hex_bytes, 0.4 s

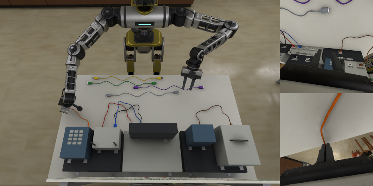R -517 1036 400, -50 87 6, -13 0 -99, 3. L 277 884 470, -13 81 -57, 98 0 -22, 33. Base. Camera 1864, -1 90 44, 100 1 0

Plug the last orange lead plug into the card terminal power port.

8107BC4EA8037FC812FFF800800800800800800B36800800800
